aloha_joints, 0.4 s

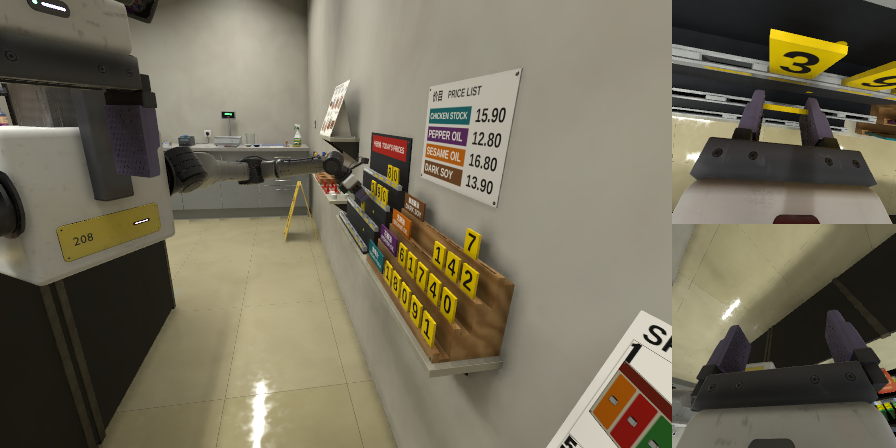R joints 141 41 -123 85 -55 97 -144, 518 -294 421, 0 0 -100, 0 -100 0, 94. L joints 128 106 -119 93 65 -60 24, 396 759 168, 56 35 -75, 53 -85 0, 45. Torso joints 255. Base. Camera 757 -416 454, -35 88 -31, 93 38 2
[2.236, 1.852, -2.072, 1.615, 1.131, -1.039, 0.411, 0.48, 2.453, 0.718, -2.143, 1.492, -0.954, 1.700, -2.518, 1.00, 0.255, 0.000, 0.000, 0.000]

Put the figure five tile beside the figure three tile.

[2.221, 1.854, -2.097, 1.612, 1.125, -1.001, 0.424, 0.38, 2.453, 0.718, -2.143, 1.492, -0.954, 1.700, -2.518, 1.00, 0.255, 0.000, 0.000, 0.000]
